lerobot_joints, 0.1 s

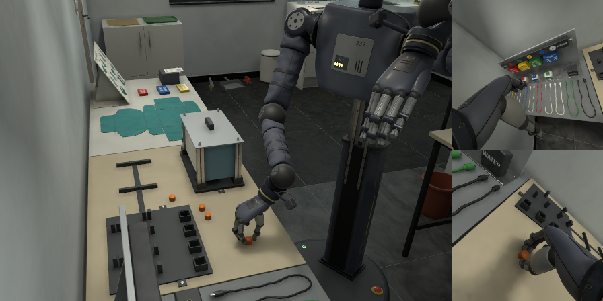R joints 29 -2 -53 63 -15 -76 83, 556 -17 819, 0 0 -100, 87 -49 0, 18, tips 15 29 125, 24 62 126, 7 61 126, -10 40 66, -21 39 60. L joints 99 58 -72 92 75 -84 33, 599 330 1325, 0 0 -100, -100 0 0, 96, tips 15 12 123, 21 -106 124, 4 -106 125, -13 -107 122, -28 -104 102. Torso joints 850. Base. Camera 1279 595 1638, -63 -62 -48, -70 71 1
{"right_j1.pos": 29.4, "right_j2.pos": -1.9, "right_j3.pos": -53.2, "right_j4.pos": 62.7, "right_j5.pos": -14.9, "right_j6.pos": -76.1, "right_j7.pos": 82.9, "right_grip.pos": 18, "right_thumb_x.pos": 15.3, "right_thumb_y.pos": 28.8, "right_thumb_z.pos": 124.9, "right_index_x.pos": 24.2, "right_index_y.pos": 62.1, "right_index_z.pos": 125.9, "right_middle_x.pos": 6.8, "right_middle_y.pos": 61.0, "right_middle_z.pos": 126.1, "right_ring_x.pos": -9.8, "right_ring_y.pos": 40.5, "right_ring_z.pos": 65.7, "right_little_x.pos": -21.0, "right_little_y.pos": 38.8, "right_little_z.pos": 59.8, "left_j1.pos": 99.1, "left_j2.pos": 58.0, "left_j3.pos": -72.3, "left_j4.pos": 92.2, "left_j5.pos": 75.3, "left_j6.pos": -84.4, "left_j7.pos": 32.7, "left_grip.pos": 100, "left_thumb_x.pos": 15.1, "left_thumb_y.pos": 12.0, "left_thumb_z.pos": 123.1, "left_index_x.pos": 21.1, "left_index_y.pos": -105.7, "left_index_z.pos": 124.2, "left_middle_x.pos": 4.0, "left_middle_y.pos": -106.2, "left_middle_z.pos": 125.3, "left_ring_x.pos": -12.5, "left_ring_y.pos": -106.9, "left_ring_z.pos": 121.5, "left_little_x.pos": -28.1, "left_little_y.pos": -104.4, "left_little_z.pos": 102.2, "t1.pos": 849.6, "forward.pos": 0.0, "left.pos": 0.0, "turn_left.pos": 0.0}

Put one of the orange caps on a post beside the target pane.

{"right_j1.pos": 29.4, "right_j2.pos": -1.9, "right_j3.pos": -53.2, "right_j4.pos": 62.7, "right_j5.pos": -14.9, "right_j6.pos": -76.1, "right_j7.pos": 82.9, "right_grip.pos": 2, "right_thumb_x.pos": 15.8, "right_thumb_y.pos": 37.7, "right_thumb_z.pos": 121.9, "right_index_x.pos": 23.2, "right_index_y.pos": 58.3, "right_index_z.pos": 124.3, "right_middle_x.pos": 5.8, "right_middle_y.pos": 58.1, "right_middle_z.pos": 123.6, "right_ring_x.pos": -9.8, "right_ring_y.pos": 40.5, "right_ring_z.pos": 64.3, "right_little_x.pos": -21.0, "right_little_y.pos": 38.8, "right_little_z.pos": 58.3, "left_j1.pos": 99.1, "left_j2.pos": 58.0, "left_j3.pos": -72.3, "left_j4.pos": 92.2, "left_j5.pos": 75.3, "left_j6.pos": -84.4, "left_j7.pos": 32.7, "left_grip.pos": 100, "left_thumb_x.pos": 15.1, "left_thumb_y.pos": 12.0, "left_thumb_z.pos": 123.1, "left_index_x.pos": 21.1, "left_index_y.pos": -105.7, "left_index_z.pos": 124.2, "left_middle_x.pos": 4.0, "left_middle_y.pos": -106.2, "left_middle_z.pos": 125.3, "left_ring_x.pos": -12.5, "left_ring_y.pos": -106.9, "left_ring_z.pos": 121.6, "left_little_x.pos": -28.1, "left_little_y.pos": -104.4, "left_little_z.pos": 102.2, "t1.pos": 849.6, "forward.pos": -0.2, "left.pos": 0.0, "turn_left.pos": 0.0}
